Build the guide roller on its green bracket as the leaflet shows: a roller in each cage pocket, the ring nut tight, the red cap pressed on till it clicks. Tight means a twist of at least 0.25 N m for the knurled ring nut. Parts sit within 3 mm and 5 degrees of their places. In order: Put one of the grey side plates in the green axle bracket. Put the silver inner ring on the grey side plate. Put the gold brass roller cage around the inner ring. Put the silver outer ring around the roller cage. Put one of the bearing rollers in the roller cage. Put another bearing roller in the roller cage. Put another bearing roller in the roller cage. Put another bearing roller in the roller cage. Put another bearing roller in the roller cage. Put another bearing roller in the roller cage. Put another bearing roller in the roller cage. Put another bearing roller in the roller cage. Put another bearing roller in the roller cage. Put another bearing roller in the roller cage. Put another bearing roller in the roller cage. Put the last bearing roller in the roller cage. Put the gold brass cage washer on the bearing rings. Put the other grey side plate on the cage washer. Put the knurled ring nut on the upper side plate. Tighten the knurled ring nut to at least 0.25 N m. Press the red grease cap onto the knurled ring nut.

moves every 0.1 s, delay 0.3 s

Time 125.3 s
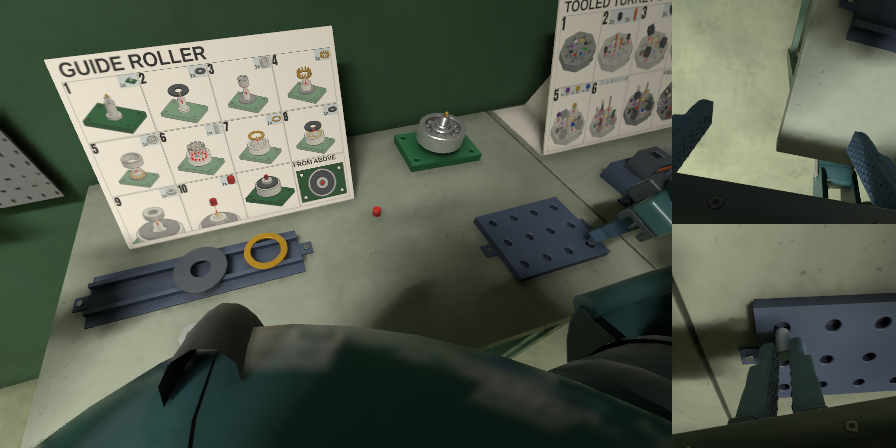C551 R610609331487596525413501451011e629555244 L396586270500600501595500530110e369540200 E483552

R468481544
R468482544
R467482544
R467482544
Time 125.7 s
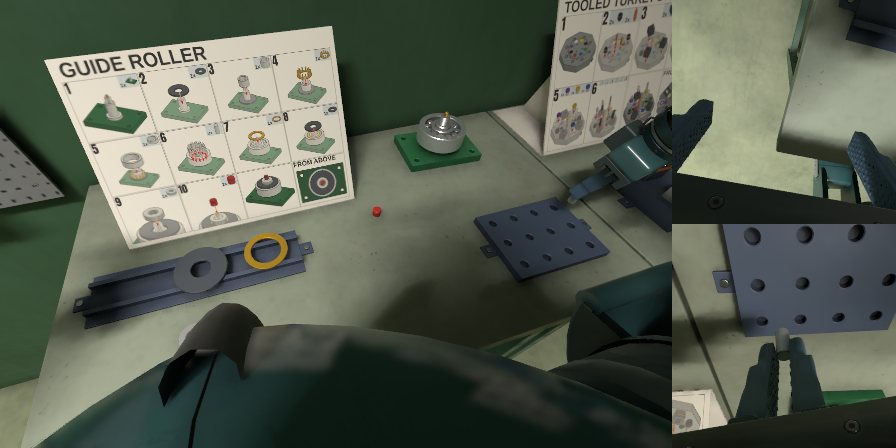C551 R600599345487596525413501451011e630550260 L396586270500600500595500530110e369540200 E483552

R468482544500500500500
R468481544e476477546
R468481545
R469481545
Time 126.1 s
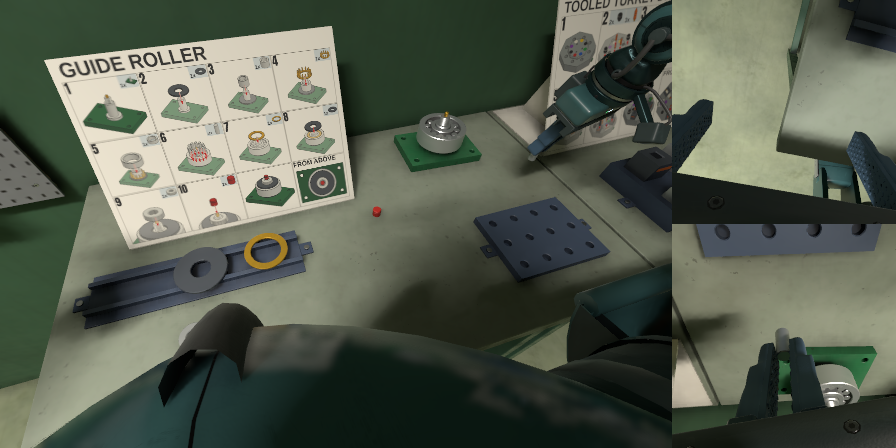C551 R584590366487596525413501451011e623538287 L396586270500600500595500530110e369540200 E483552

R468483544
R468485544
R469494542
R472507538
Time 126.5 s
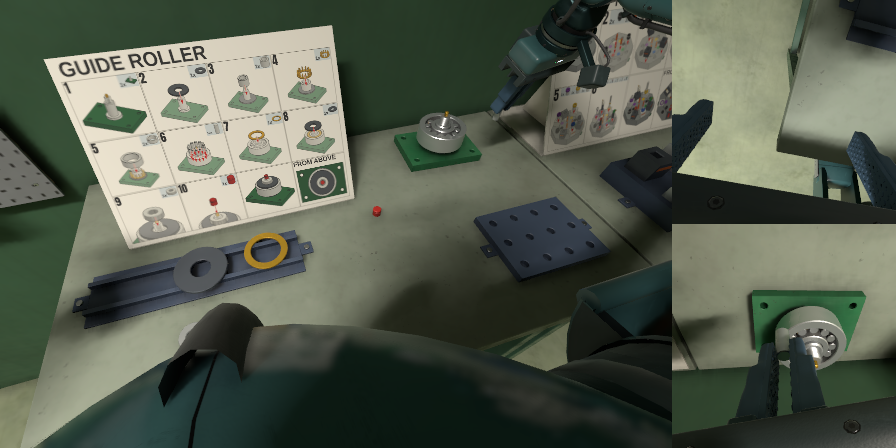C551 R573583383487596525413501451011e613531302 L396586270500600500595500530110e369540200 E483552

R481526528
R489540518
R497540508e491513508
R500531503
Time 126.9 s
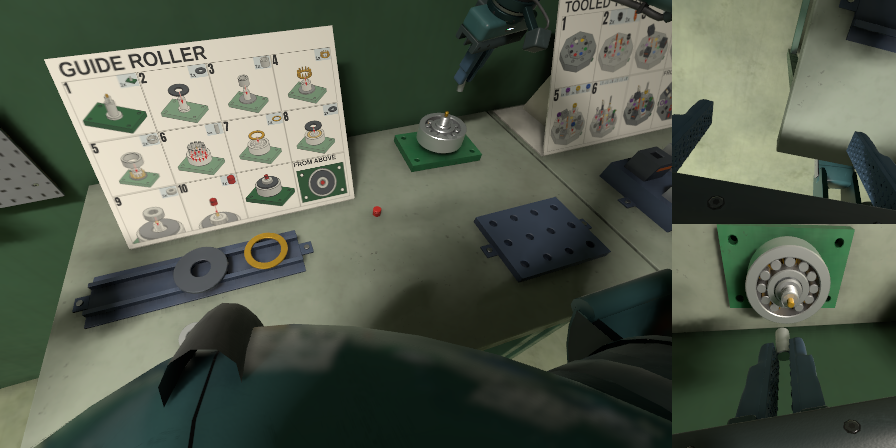C551 R559581400487596525413501451011e596528317 L396586270500600501595500530110e369540200 E483552

R501516500
hold
hold
hold
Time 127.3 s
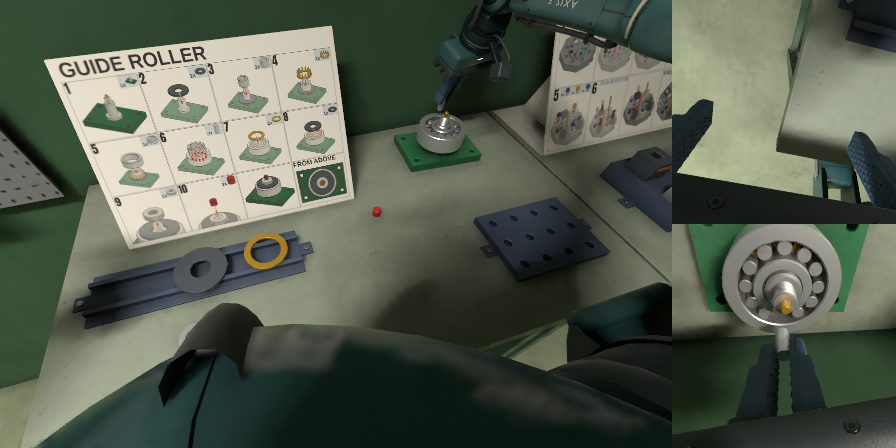C551 R556596405487596525413501451011e590533322 L396586270500600501595500530110e369540200 E483552

R500506501
R499511501
R499514500
R499513500
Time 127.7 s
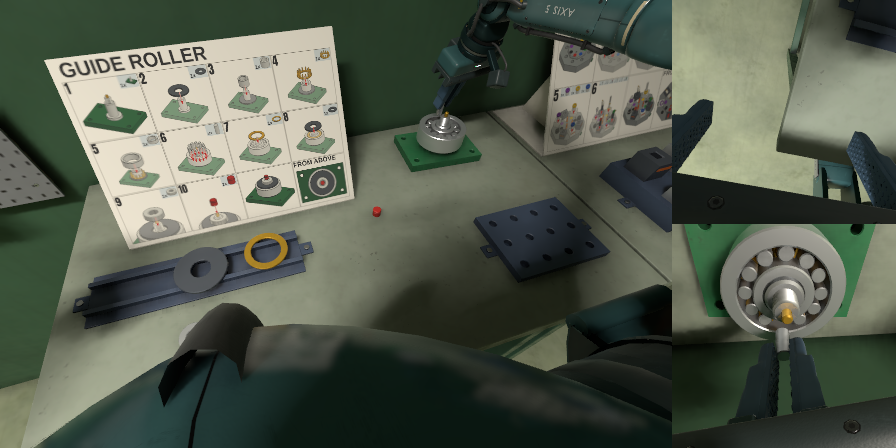C551 R556598405487596525413501451011e590534322 L396586270500600501595500530110e369540200 E483552

R500510500
R500506501500500500513
hold
hold
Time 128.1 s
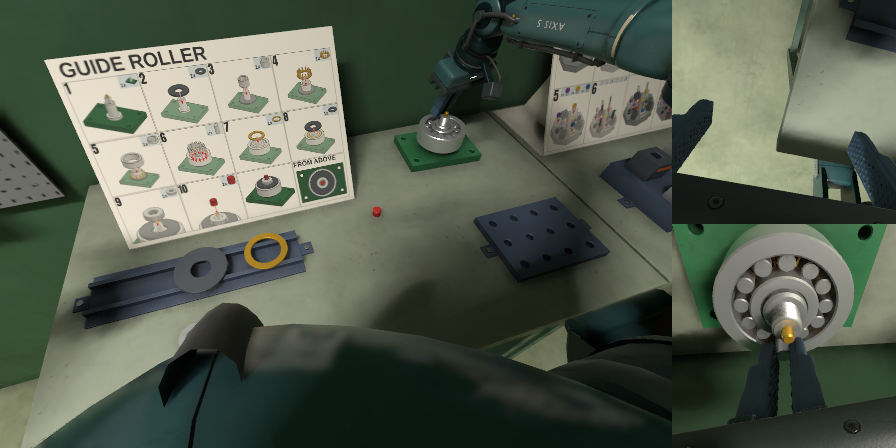C551 R556603405487596525413501451011e590536322 L396586270500600501595500530110e369540200 E483552

hold
hold
hold
hold
hold
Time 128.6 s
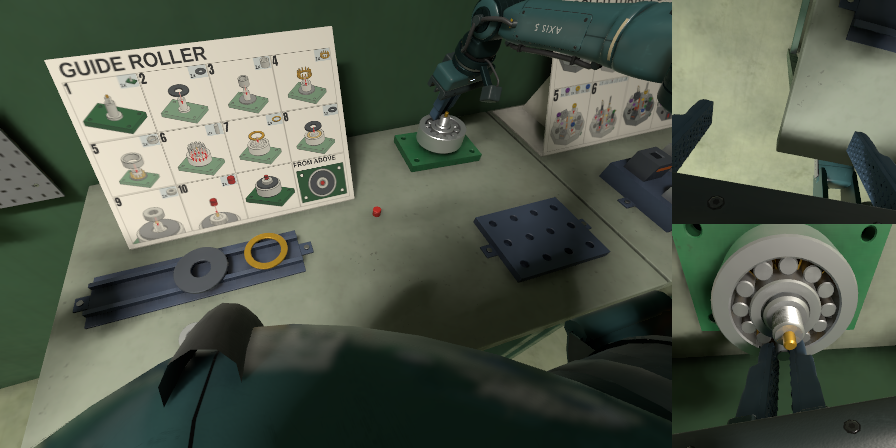C551 R556604405487596525413501451011e589537322 L396586270500600501595500530110e369540200 E483552

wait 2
R498487498500498500500
R495474494500495499540
R484469484499490498540
R472475473498486497540
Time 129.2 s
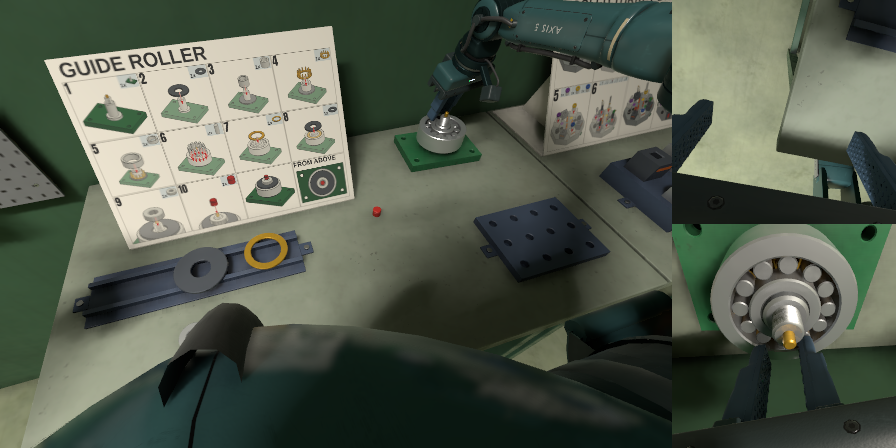C551 R556604405487596525413501451024e589537322 L396586270500600501595500530110e369540200 E483552

R463486466498484496540
R459496462498483496540
R458502460498483496537e498493500
R457503460498482496500e493490502
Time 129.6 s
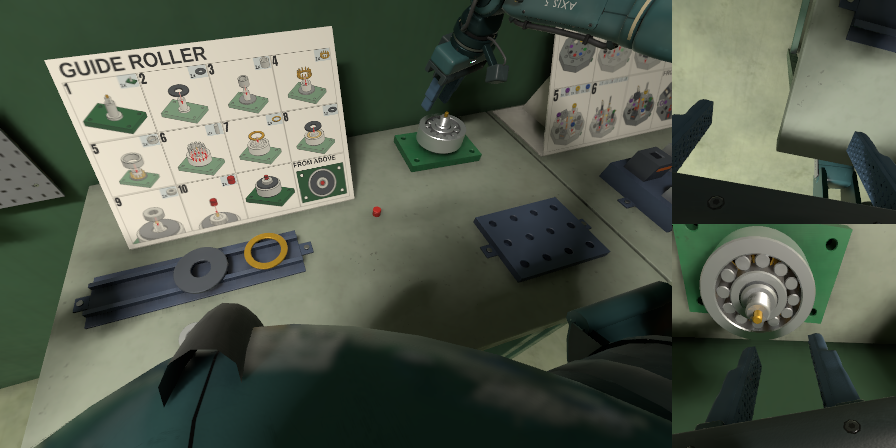C551 R549593399486597522420502440044e592531321 L396586270500600500595500530110e369540200 E483552

R457503460498483496500e489493505
R457503460497483497500e487495506
R457503460497483497500
R458503461498483496500
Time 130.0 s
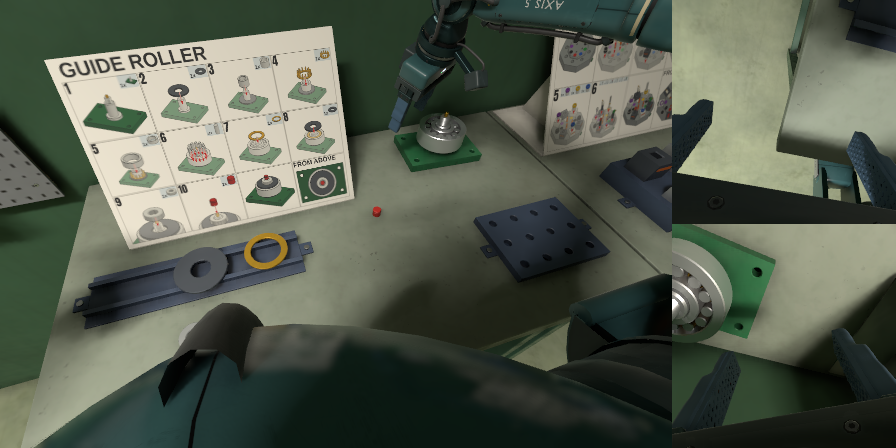C551 R532593383487598517438506422080e591528320 L396586270500600500595500530110e369540200 E483552

R457503460498482496500
R458504460498482497500
R458504461498483497500
R458503461498483496500e464493509
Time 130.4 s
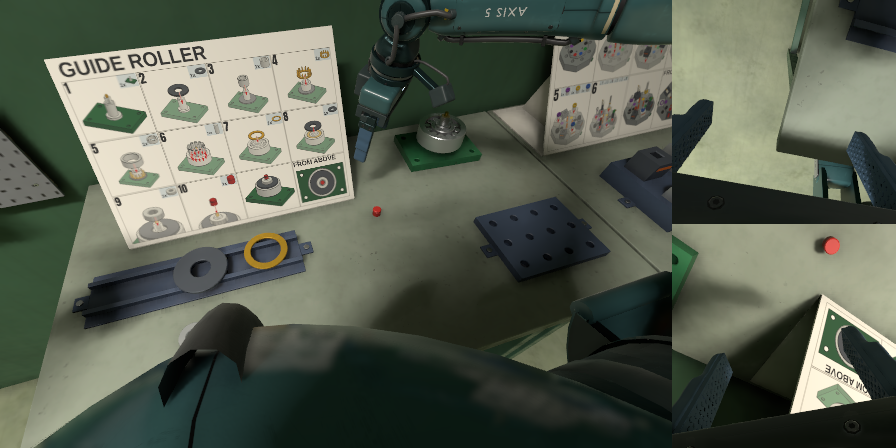C551 R512594364490599510462506408090e581525325 L396586270500600500595500530110e369540200 E483552

R458502461498483496500
R458503460498483496500
R459506461498483497500
R459510462498483497500
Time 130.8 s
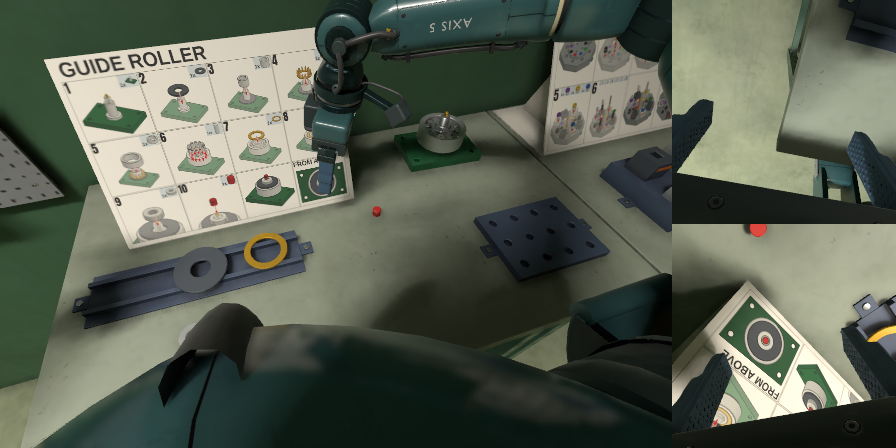C551 R496595349493600506484505401090e571524327 L396586270500600500595500530110e369540200 E483552

R465522467498483496500
R472533474498484496500
R484534485498487498500
R493527493499491499500
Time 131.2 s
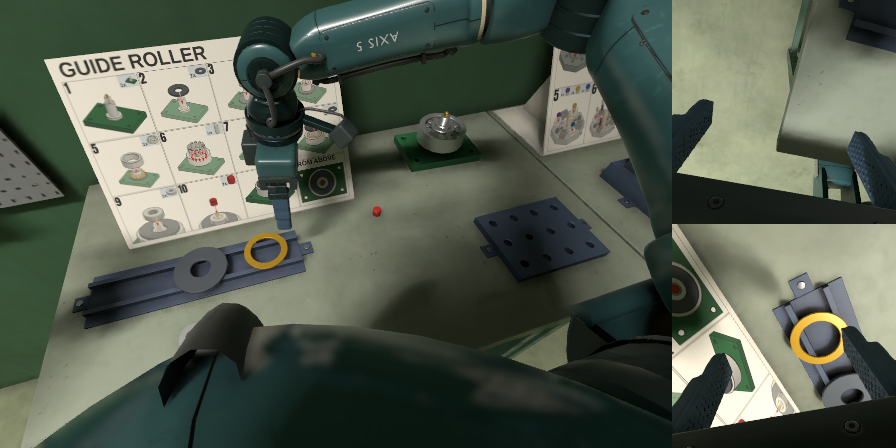C551 R478597333497600502510502400090e553524330 L396586270500600500595500530110e369540200 E483552

R498515499500495500500
R500505500
hold
hold
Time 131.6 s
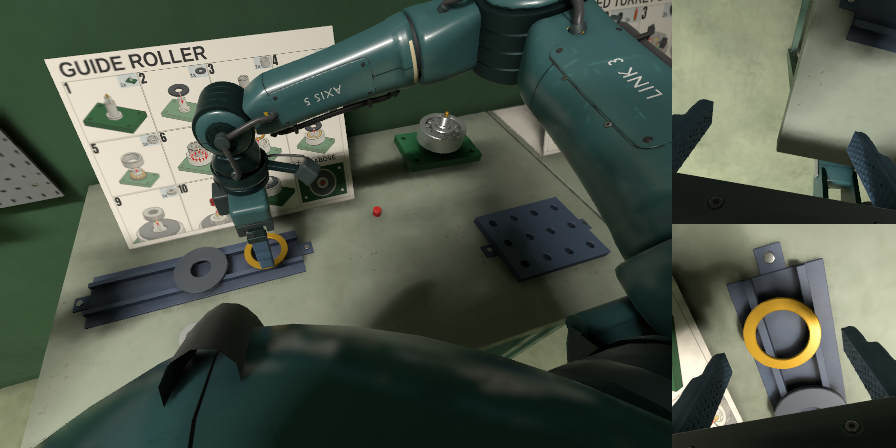C551 R470611325501600499530499404090e541532330 L396586270500600500595500530110e369540200 E483552

R500510502
R500519502
R500518501
R499510500500500500480
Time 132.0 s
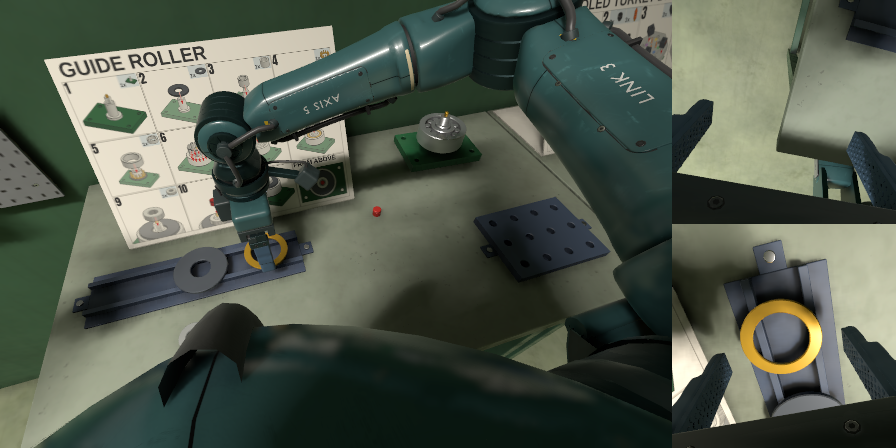C551 R471612325501600500530499405090e541532330 L396586270500600501595500530110e369540200 E483552

hold
R500502500
hold
hold
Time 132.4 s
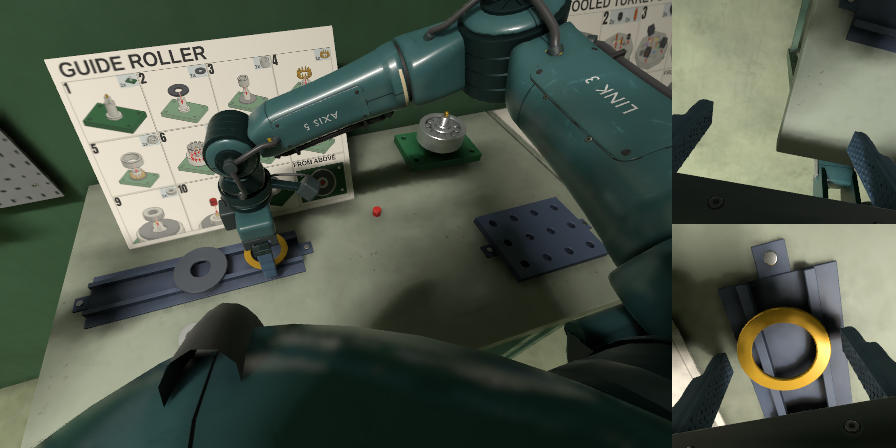C551 R470618325501600499530499405080e540536330 L396586270500600501595500530110e369540200 E483552

R501488501e503491500
R504474503500500500496e506481499
R511463510e518478500
R521462516e527480500
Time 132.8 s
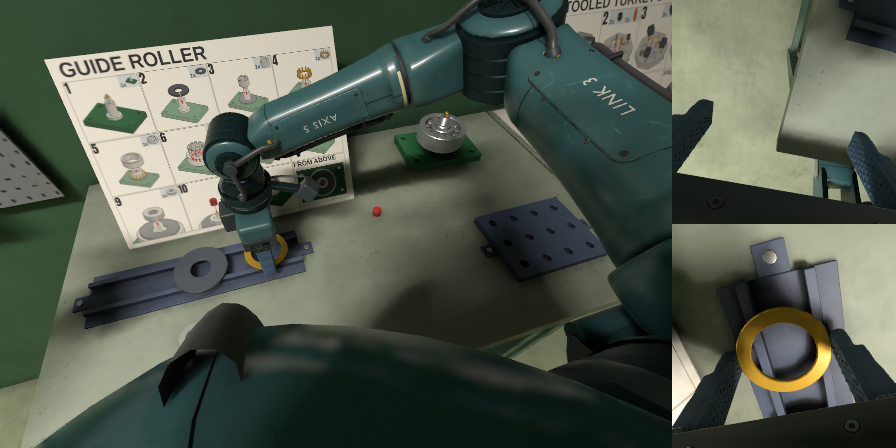C551 R471618325501600499530499405073e540535330 L396586270500600501595500530110e369540200 E483552

R531469525
R537481530
R540489533
R541493534
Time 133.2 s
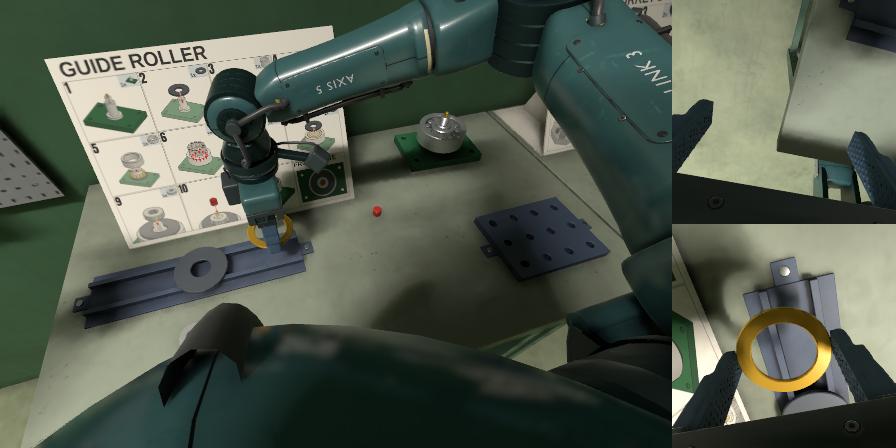C551 R475605329501600500530499405073e547528330 L396586270500600501595500530110e369540200 E483552

R542495534
R542494534
R542494534e529498493
R541494534
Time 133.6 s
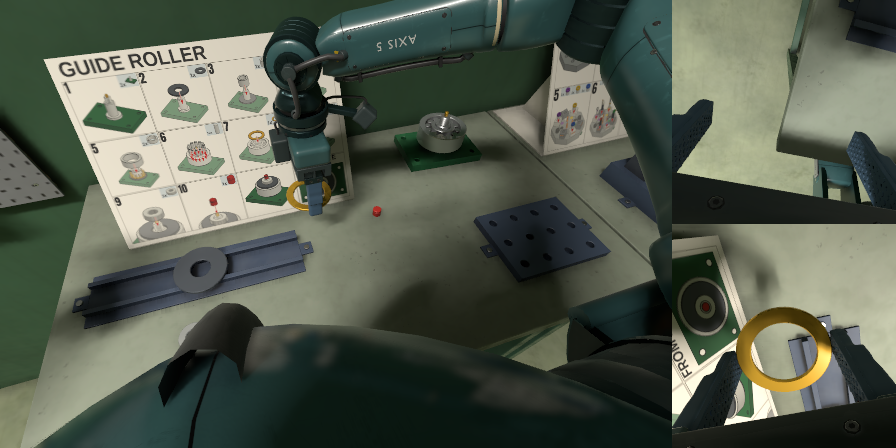C551 R491599342501600499530499405073e563526329 L396586270500600501595500530110e369540200 E483552

R541494534
R541495534
R541495534501500500500
R541494534
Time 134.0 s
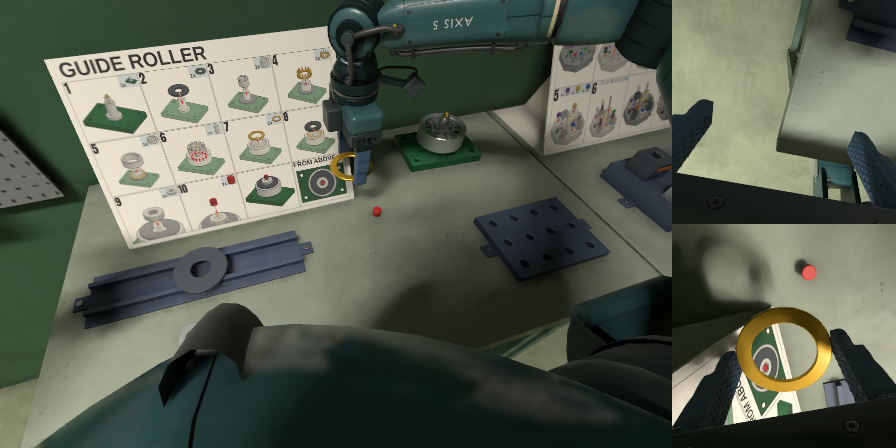C551 R509597357501600499530499405073e575526327 L396586270500600501595500530110e369540200 E483552

R542494534
R542495534
R541497534e503500498
R541499533
